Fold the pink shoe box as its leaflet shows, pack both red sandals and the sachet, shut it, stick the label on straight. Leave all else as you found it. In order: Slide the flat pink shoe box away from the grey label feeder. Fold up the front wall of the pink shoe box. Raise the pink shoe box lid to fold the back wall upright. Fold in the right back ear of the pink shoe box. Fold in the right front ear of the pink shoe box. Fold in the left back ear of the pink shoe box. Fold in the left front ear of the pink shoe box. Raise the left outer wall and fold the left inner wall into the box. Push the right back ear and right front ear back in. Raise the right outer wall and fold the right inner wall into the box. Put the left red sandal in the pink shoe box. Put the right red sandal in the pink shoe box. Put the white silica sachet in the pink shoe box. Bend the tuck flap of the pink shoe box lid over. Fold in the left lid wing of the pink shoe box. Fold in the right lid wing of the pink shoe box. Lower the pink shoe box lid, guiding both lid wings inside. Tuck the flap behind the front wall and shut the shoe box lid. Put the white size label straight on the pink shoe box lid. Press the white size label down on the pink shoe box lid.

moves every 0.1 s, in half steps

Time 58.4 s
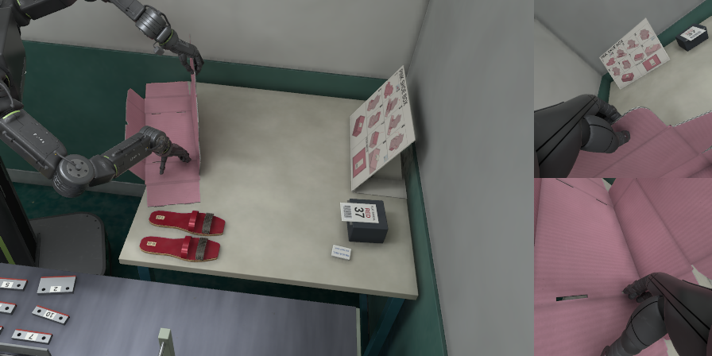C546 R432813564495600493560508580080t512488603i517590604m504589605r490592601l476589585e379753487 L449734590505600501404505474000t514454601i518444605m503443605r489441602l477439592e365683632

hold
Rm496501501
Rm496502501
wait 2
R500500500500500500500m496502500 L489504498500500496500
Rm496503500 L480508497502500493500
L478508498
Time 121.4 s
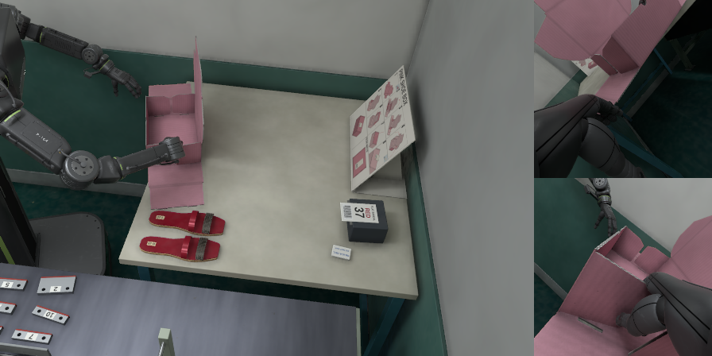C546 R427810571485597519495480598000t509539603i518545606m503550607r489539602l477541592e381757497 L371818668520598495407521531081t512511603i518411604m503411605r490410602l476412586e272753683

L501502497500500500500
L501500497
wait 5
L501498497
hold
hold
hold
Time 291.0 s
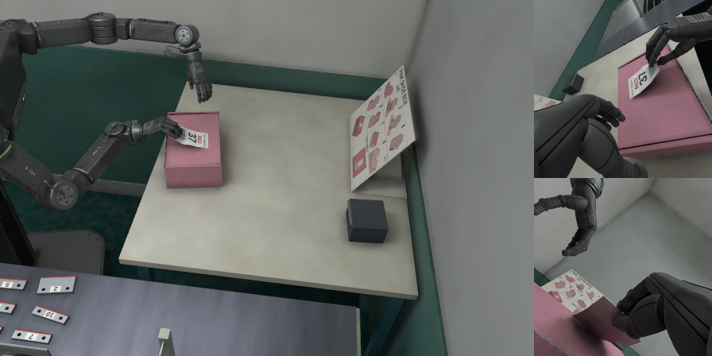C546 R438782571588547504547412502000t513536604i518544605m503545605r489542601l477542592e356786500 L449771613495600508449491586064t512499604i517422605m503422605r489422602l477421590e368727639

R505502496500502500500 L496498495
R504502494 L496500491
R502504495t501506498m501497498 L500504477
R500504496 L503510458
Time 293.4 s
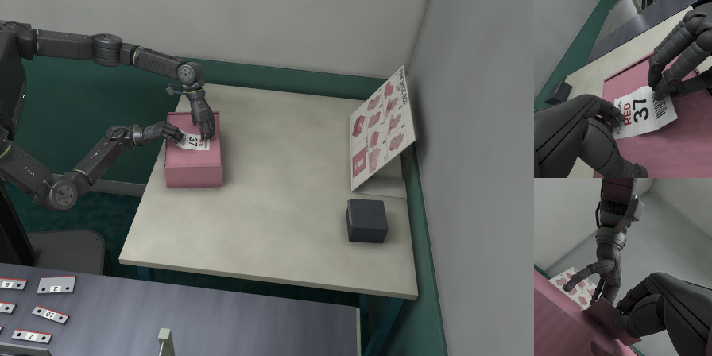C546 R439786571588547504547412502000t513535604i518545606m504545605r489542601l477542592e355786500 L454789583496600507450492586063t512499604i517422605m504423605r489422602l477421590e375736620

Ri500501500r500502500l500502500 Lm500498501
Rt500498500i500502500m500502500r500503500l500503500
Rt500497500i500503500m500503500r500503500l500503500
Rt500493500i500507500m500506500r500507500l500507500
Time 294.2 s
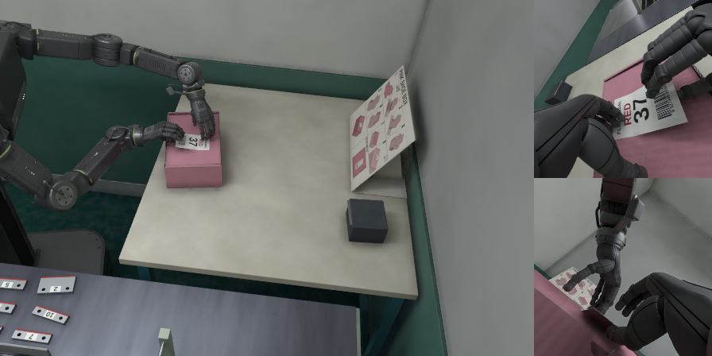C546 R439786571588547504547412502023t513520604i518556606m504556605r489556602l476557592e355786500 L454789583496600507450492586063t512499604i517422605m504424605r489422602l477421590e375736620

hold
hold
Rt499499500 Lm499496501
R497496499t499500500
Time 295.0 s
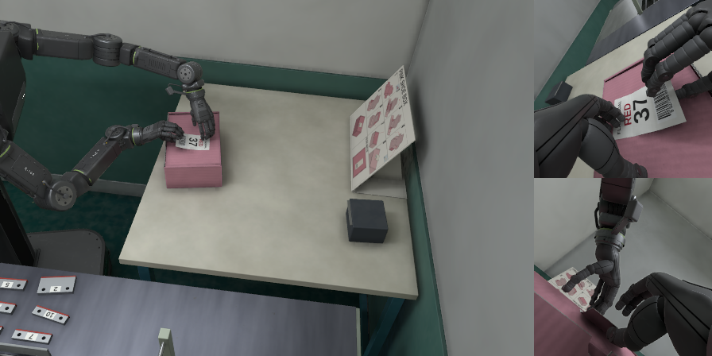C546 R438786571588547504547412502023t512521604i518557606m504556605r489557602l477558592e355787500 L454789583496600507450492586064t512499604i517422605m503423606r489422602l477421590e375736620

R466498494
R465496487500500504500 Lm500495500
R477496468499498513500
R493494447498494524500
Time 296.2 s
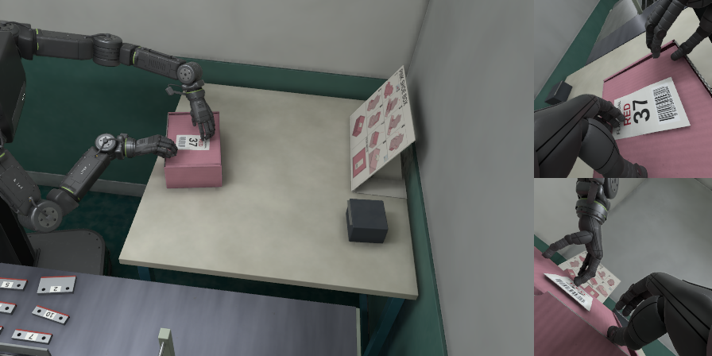C546 R434788552576564507564424506022t512522604i518557606m504556605r489557602l477558592e350788481 L454789583496600507450492586064t512499604i517422605m502423605r489422602l477421590e375736621

L456504497m501495501
L449506496
Rt500497501 L447506496m502500501
L449506496501500502500m502502501
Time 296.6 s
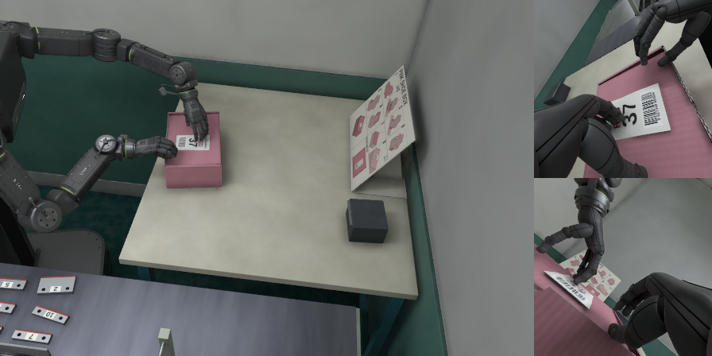C546 R434788552576565507564424506019t513525604i518557606m504556605r489557602l477558592e350788481 L448789582497600507449492586067t512499604i517422605m502417605r489422602l477421590e372737629

Rt499496501 L449506496m502504501
L447506496m502505501
Rt499495501 L447506496m502506501
L447506496m502506500
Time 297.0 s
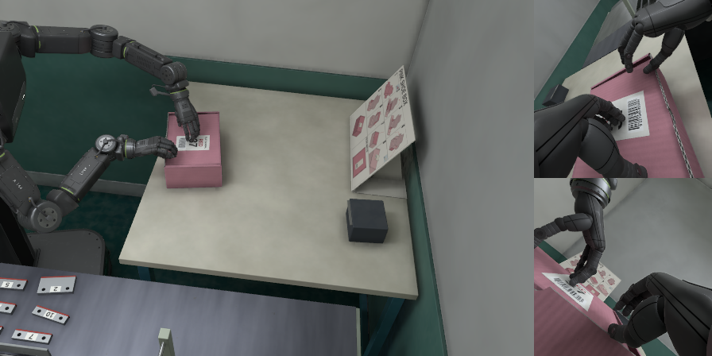C546 R434788552576565507564424506019t513524604i518557606m504556605r489557602l477558592e350788481 L440789581497600507449492586066t512499604i517422605m503419606r489422602l477421590e368738636

Rt499494501 L449504496m502506500
L449504496
L449504496m501505500e481496529
Rt499494501 L452502497
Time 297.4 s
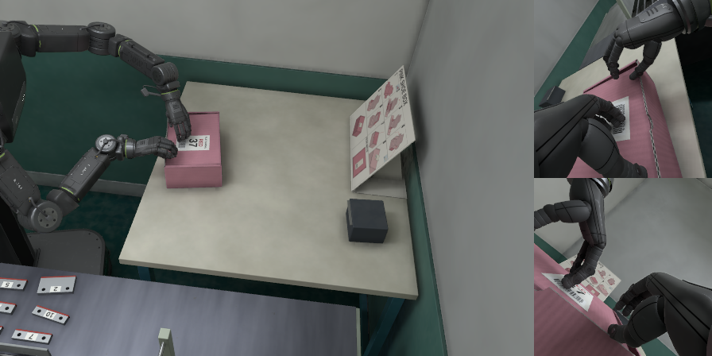C546 R434788552576565507564424506020t513524605i518557606m504556605r489557602l477558592e350788481 L433790581497600507449492586063t512499604i517422605m505424605r489422602l477421590e364738641

L463502497m500501500
Rt499493500
Lm499499500
hold
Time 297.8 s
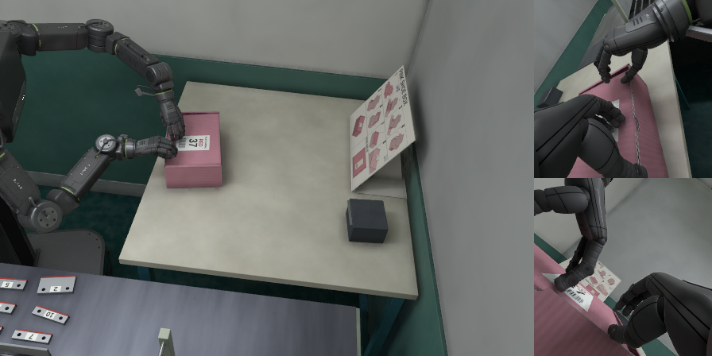C546 R434788552576565507564424506020t513524604i518557606m504556605r489557602l477558592e350788481 L429790580496600507449492586063t512499604i517422605m504425605r489422602l477421590e362737644

Lm499498500
Rt499492501
L499500496m499498501
L503502480
L507502463m500497501
Rt500492501 L518502457
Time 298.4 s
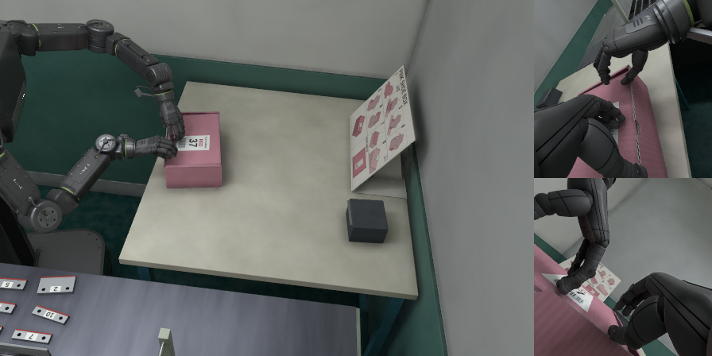C546 R434788552576565507564424506021t512523604i518557606m504556605r489557602l477558592e350788481 L429790579496600507449492586062t512499604i517422605m503426605r489422602l477421590e363737643

R499502498 L528502460m500495500
L541502474m500494500
L552500485
L560500495m500494500
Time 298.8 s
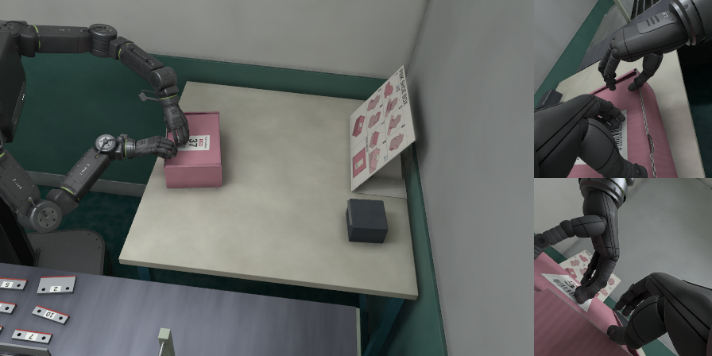C546 R434788552576565507564424506021t513522604i518557606m504556605r489557602l477558592e350788481 L434790574496600507450491586063t512499604i517422605m504424605r489422602l477421590e368738636

Rt499492501 L562500500m500494501
L563498502
L563498504
L565500503m499496501
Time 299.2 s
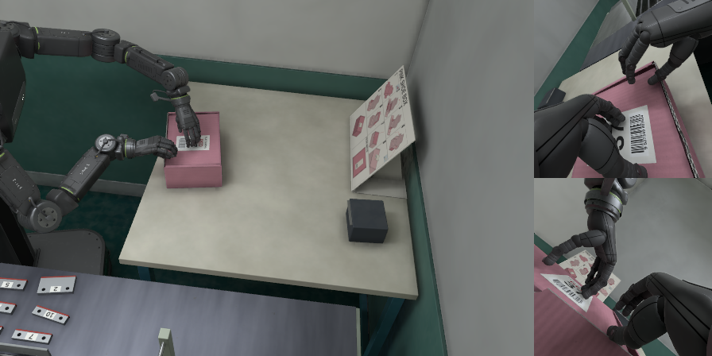C546 R434788552576565507564424506022t513522605i518557606m504556605r489557602l477558592e350788481 L444789574496600507450492586064t512499604i517422605m504421605r489422602l477421590e372738628

L562500505
L549500516
L534502528m498498500
L519502544
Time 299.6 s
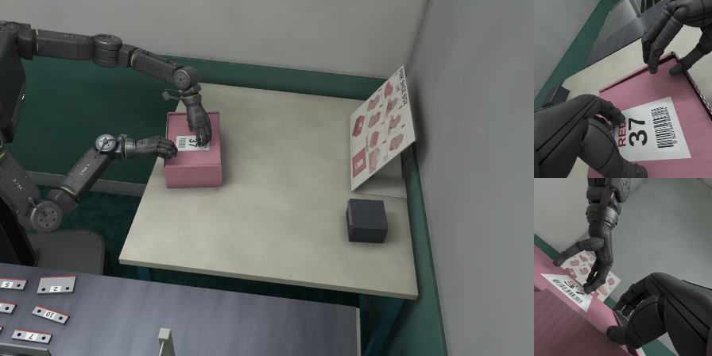C546 R434788552576565507564424506022t513522605i518557606m504556605r489557602l477558592e350788481 L452789576496600507450492586066t512499604i517422605m504419605r489422602l477421590e376736619

L506502555m498501500
Rt498493501 L498502563m499503501
L491502561m499504501e489496534
Rt498494500 L477502547m500505501
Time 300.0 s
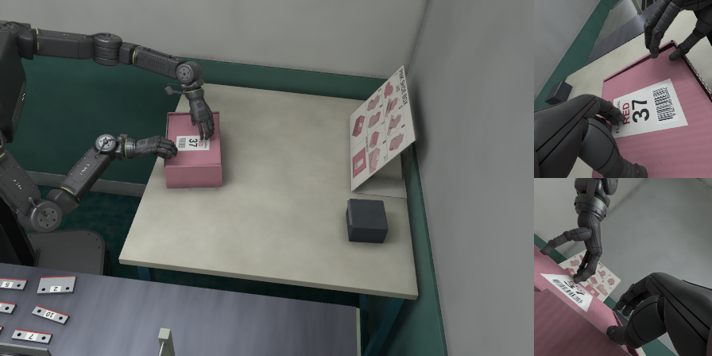C546 R434788552576565507564424506022t513522605i518557606m504556605r489557602l477558592e350788481 L453789584496600507450492586066t512499604i517422605m503418605r489422602l477421590e374736623

L462504529
L447506513m500506500
L439506504
L434506499m501504500
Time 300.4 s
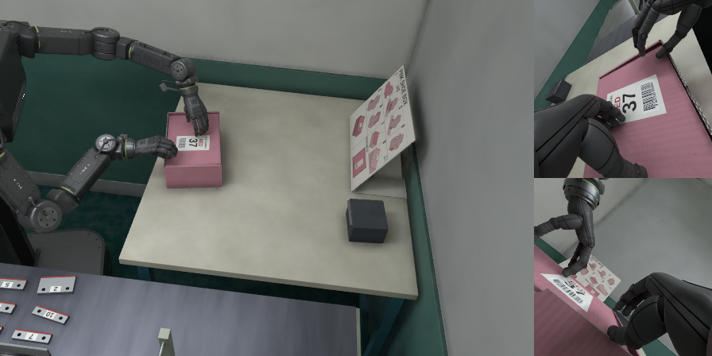C546 R434788552576565507564424506021t513522604i518557606m504556605r489557602l477558592e350788481 L447789588496600507449492586064t512499604i517422605m502423605r489422602l477421590e370737632

L432504496
L432504496
L432504496e467500549
L432506496m501500500e466496547
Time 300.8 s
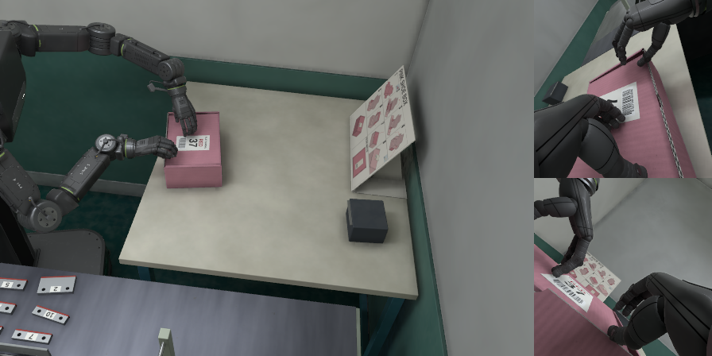C546 R434788552576565507564424506021t513522604i518557606m504556605r489557602l477558592e350788481 L437790588497600508449492586063t512499604i517422605m503425605r489422602l477421590e364738641

L437506496
L452504497m501499500
Rt499493501 Lm501499501
Lm501499501
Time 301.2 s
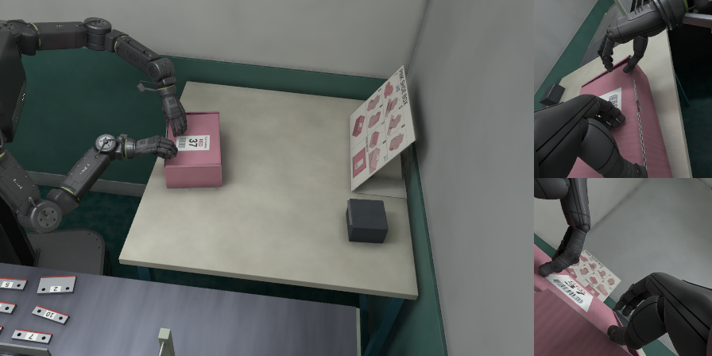C546 R434788552576565507564424506021t512522604i518557606m504556605r489557602l477558592e350788481 L429790588496600507449492586063t512499604i517422605m503423605r489422602l477421590e360737647

Lm501499501
hold
hold
R492470486500496500500t499487501i500505500m500506501r500506500l500506500 L496470512498498501500t500504500i500496500m501494500r500496500l500496499
R487442471499492503500t499480500i500511500m500511501r500511500l500511500 L495440527497494497500t500510500i500490500m501487501r501492500l499492496
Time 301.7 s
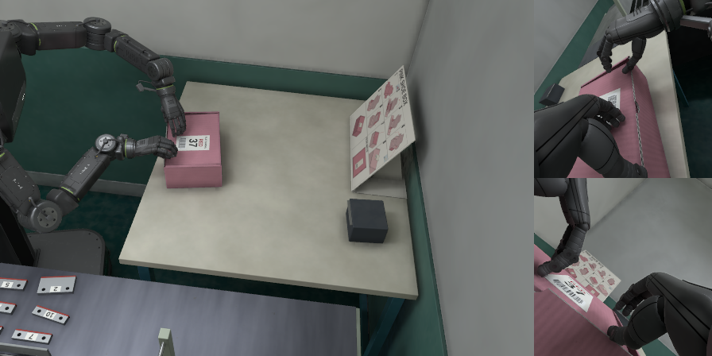C546 R434787552576565507565424506025t513520605i518558606m504557605r489558602l477560592e350788480 L428790588496600507449492586066t512500604i517421605m504422605r489421602l477420590e360737647

R489426455495482510500t499473498i500515500m500516500r500513500l500515499e525470431 L496424551489484489500t500512498i500488498m501484499r501488499l500491495
R495432446492472518500t500482498i500517500m500517500r500515500l500513498e540452408 L491430567483476483500m500491499
R503446445488462526500t501489499i500517499m500517499r500516500l500513497 L490444581478468476500m499498499l500496498
R509458445487458528500t501492499i500517498m500517499r500519500l500512495 L491456585476466475500l499497498
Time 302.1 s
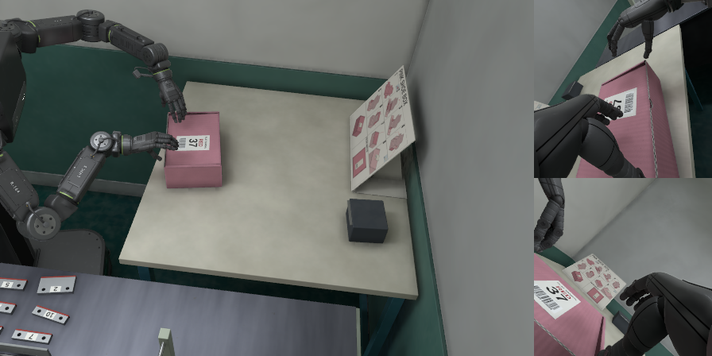C546 R433777544569571514569430517071t512494604i518578606m504578606r489577602l477578590e355782468 L428779597503600500440502580081t512511603i517413605m504408605r490409601l477413586e352734656

R511462445487456528500t501493499i500512498m500513499r500514499l500511495 L492462586475464473500
R511464445489456528500t500496499l500508496 L491464585473464474500
R510464443490458530500 L489464585473464474500
R511466445490458530500 L491464583473464474500
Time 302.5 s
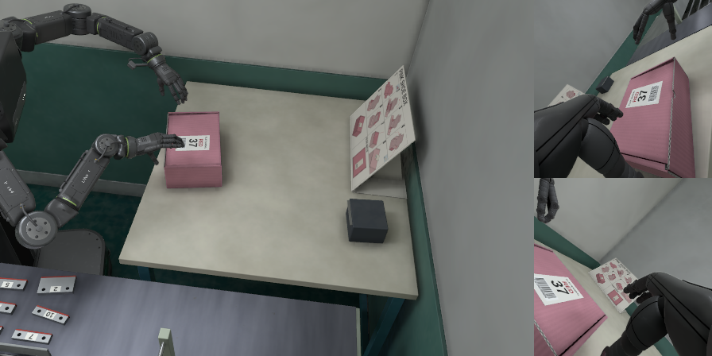C546 R435772536553582523572442538080t513488603i518591604m504591605r489591602l477589585e362767451 L428773610519597488427522565081t512512602i517413605m503409605r490409601l477413586e337734665

R511466445488458530500 L491464585475464473500
R512466446489460528500 L492466580476466475500
R508472459493470522500 L492474559482476481500
L495486532489486489500
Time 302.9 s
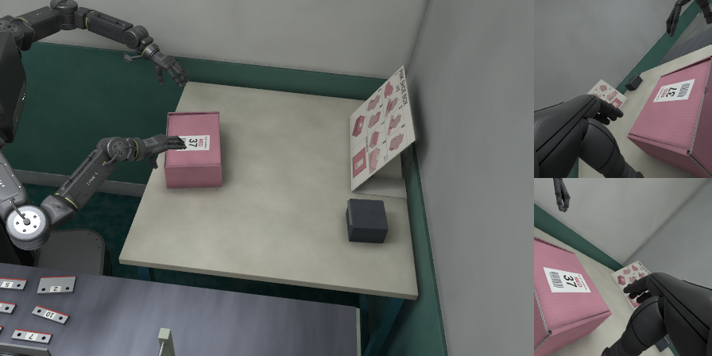C546 R436768528535590527569456557080t512488602i518591604m504591605r489591601l477589585e366750440 L427768622534592480421540547081t512512602i517413605m503409605r490409601l477413586e325732670

hold
hold
hold
hold
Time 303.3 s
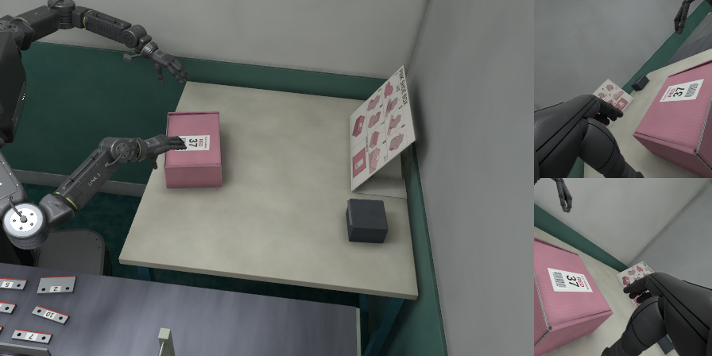C546 R437767527532591528569458559080t512488602i518591604m504591605r489591601l477589585e366748439 L427767624537591479421542544081t512512602i517413605m503409605r490409601l477413586e324732671

hold
L497498499
R498500501
hold
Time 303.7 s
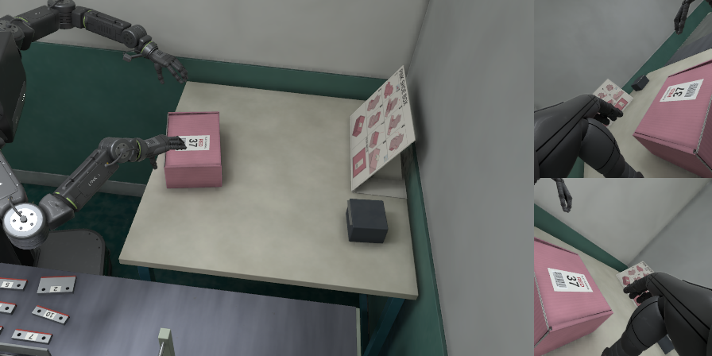C546 R437767527532591527569458559080t512488602i518591604m504591605r489591601l477589585e366748439 L427767624537591479421542544081t512512602i517412605m503409605r490409601l477412586e324732671

hold
hold
hold
hold
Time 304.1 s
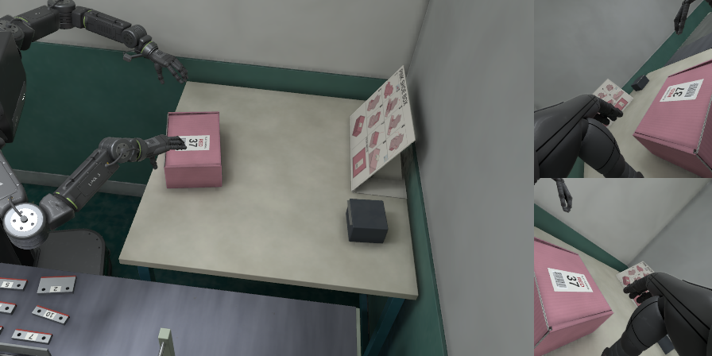C546 R437767527532591527569458559080t512488602i518591604m504591605r489591601l477589585e366748439 L427767624537591479421542544081t512512602i517412605m503409605r490409601l477412586e324732671

done
